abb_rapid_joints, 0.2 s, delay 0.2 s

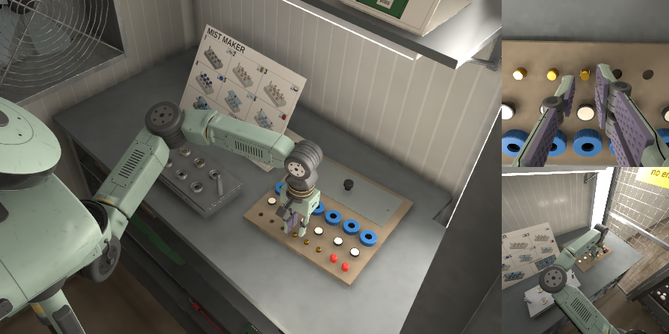R joints -24 108 84 98 71 93 98, 677 -234 43, 0 0 -100, -12 99 0, 23. Torso joints 575. Camera 33 -721 1074, 49 50 -71, 71 -70 0
MoveAbsJ [-23.6,108.0,84.3,97.5,71.5,93.1,97.8], vmax, fine, tool0;
g_MoveTo 22.9;
Set_torso [575.3];

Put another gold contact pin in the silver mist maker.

MoveAbsJ [-23.7,107.3,84.9,98.1,72.2,92.4,97.5], vmax, fine, tool0;
